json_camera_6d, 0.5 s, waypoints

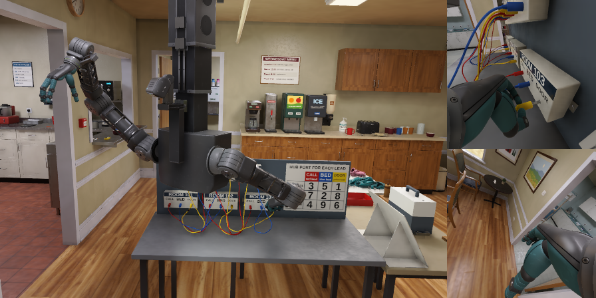R -612 -188 1255, -3 98 19, -55 15 -82, 96, tips 15 -12 123, 21 106 124, 4 106 125, -13 107 122. L 296 368 1970, -2 76 65, 100 3 0, 2, tips 18 -35 106, 18 -59 107, 7 -45 63, -10 -43 56. Base. Camera 812, 3 -98 -19
{"right": {"position": [-0.612, -0.188, 1.255], "rotation": [0.837, 0.126, -0.532, -0.546, 0.148, -0.824], "gripper": 0.096, "thumb": [0.015, -0.012, 0.123], "index": [0.021, 0.106, 0.124], "middle": [0.004, 0.106, 0.125], "ring": [-0.013, 0.107, 0.122]}, "left": {"position": [0.296, 0.368, 1.970], "rotation": [0.022, -0.654, 0.756, 1.000, 0.030, -0.004], "gripper": 0.002, "thumb": [0.018, -0.035, 0.106], "index": [0.018, -0.059, 0.107], "middle": [0.007, -0.045, 0.063], "ring": [-0.010, -0.043, 0.056]}, "base": [0.000, 0.000, 0.000]}

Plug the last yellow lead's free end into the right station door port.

{"right": {"position": [-0.612, -0.188, 1.255], "rotation": [0.837, 0.126, -0.532, -0.546, 0.148, -0.824], "gripper": 0.096, "thumb": [0.015, -0.012, 0.123], "index": [0.021, 0.106, 0.124], "middle": [0.004, 0.106, 0.125], "ring": [-0.013, 0.107, 0.122]}, "left": {"position": [0.297, 0.364, 1.986], "rotation": [0.022, -0.656, 0.755, 1.000, 0.029, -0.004], "gripper": 0.000, "thumb": [0.020, -0.050, 0.097], "index": [0.021, -0.043, 0.097], "middle": [0.007, -0.045, 0.063], "ring": [-0.010, -0.043, 0.056]}, "base": [0.000, 0.000, 0.000]}
